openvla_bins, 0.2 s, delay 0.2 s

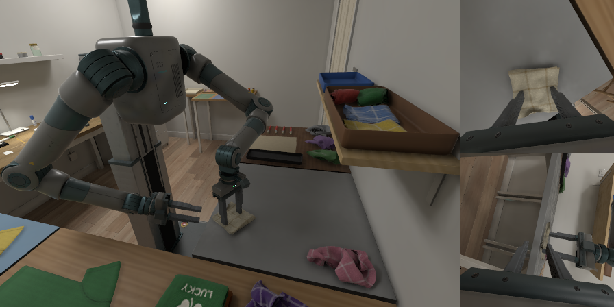R -130 245 876, 98 19 8, 21 -87 -46, 47. L 6 240 846, 5 89 46, -69 36 -62, 70. Camera 1377, -5 -89 -46

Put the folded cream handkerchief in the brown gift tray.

128 128 128 128 128 128 94 123 128 129 127 105 118 140
